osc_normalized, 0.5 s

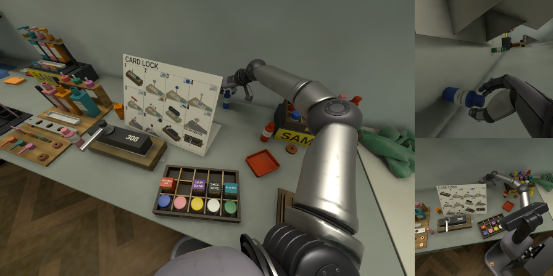R 687 -244 95, 46 -24 -85, 45 89 0, 36, tips 12 15 105, 20 64 106, 5 64 106, -8 34 55. Base. Head -13 52. Camera 125 -18 494, 60 -13 -78, -22 -98 0

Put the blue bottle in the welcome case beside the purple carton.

[0.000, 0.000, 0.000, 0.000, 0.000, 0.000, 0.89, 0.000, 0.063, 0.000, 0.000, -0.076, 0.000, 0.000, -0.069, 0.000, 0.000, 0.000, 0.000, 0.000, 0.000, 0.000, 0.000, 0.000]
